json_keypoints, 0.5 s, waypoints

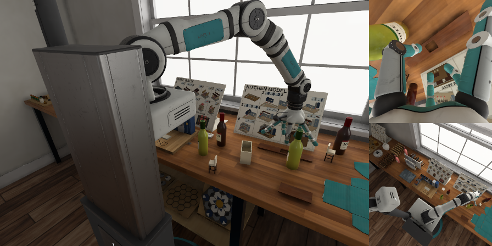R 627 -328 98, -1 0 -100, 100 3 -1, 68, tips 0 -42 147, 112 -36 130, 25 34 147, -25 34 146, -111 -36 131. Base. Camera -320 -431 614, 71 55 -45, 59 -81 -6
{"arm": {"points": [628.3, -328.6, 218.5, 583.3, -329.7, 98.8, 671.7, -326.9, 98.2], "thumb": [0.0, -42.2, 147.0], "index": [111.9, -36.3, 130.1], "middle": [24.9, 34.0, 146.9], "ring": [-25.1, 33.9, 146.5], "little": [-111.4, -36.2, 130.5]}, "base": [0.0, 0.0, 0.000]}

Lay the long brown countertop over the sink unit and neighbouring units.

{"arm": {"points": [629.0, -322.5, 156.1, 584.7, -323.6, 36.2, 672.8, -321.5, 36.0], "thumb": [0.0, -41.7, 146.9], "index": [114.0, -37.0, 127.9], "middle": [25.0, 34.1, 146.8], "ring": [-24.8, 33.3, 146.4], "little": [-113.8, -36.8, 128.2]}, "base": [-0.1, -0.1, 0.000]}
